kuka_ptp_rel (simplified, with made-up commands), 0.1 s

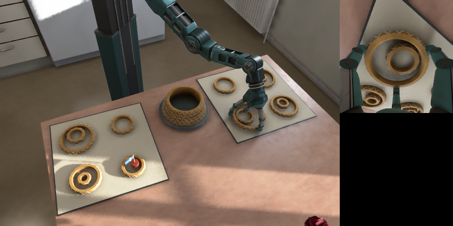R joints 13 55 46 -18 -65 -152, 683 -172 28, 0 0 -100, -78 62 0, 146, tips 0 -81 153, 70 40 153, -71 41 153. Torso joints 679. Base. Camera 710 -991 948, -29 56 -78, 89 46 0

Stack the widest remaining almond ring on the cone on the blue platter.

PTP_REL {A1 -0.05, A2 0.22, A3 0.08, A4 0.02, A5 -0.33, A6 -0.06}
GRIP(131.4)
SET_torso({t1 8.9})
